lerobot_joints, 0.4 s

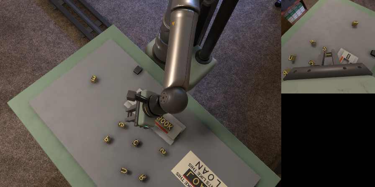R joints -49 8 -11 98 -35 75 97, 469 189 954, 38 -43 -82, -75 -66 0, 23. Torso joints 277. Base. Camera 602 386 1747, -25 -27 -93, -73 69 0
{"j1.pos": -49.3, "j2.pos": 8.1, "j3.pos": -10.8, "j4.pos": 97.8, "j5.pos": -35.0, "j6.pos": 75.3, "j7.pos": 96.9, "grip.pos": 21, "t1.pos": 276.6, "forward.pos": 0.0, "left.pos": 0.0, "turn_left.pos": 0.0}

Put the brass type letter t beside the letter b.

{"j1.pos": -54.2, "j2.pos": 14.8, "j3.pos": -10.0, "j4.pos": 90.1, "j5.pos": -26.8, "j6.pos": 94.8, "j7.pos": 124.2, "grip.pos": 0, "t1.pos": 276.6, "forward.pos": 0.0, "left.pos": 0.0, "turn_left.pos": 0.0}
